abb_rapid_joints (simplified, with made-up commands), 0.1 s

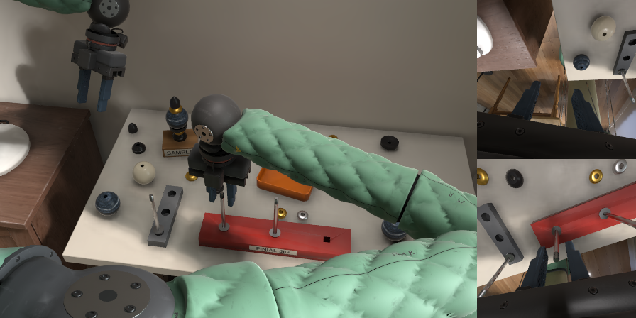R joints 67 56 -79 134 -105 93 -103, 541 -197 131, 0 0 -100, -1 -100 0, 28. L joints 112 32 -124 106 126 -86 43, 655 133 220, -48 14 -87, -28 -96 0, 49. Torso joints 718. Base. Camera -78 -430 913, 67 21 -71, 28 -96 -2
T_ROB_R: MoveAbsJ [67.5,56.3,-78.9,134.4,-104.9,92.9,-102.7], v10, fine, tool0;
T_ROB_R: g_MoveTo 28.3;
T_ROB_L: MoveAbsJ [112.4,32.0,-123.8,105.6,125.5,-86.1,42.9], v10, fine, tool0;
T_ROB_L: g_MoveTo 48.5;
Set_torso [718.2];
Set_base [0.0,0.0,0.0];

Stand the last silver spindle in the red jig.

T_ROB_R: MoveAbsJ [70.4,56.2,-76.3,135.4,-100.3,95.6,-101.8], v200, fine, tool0;
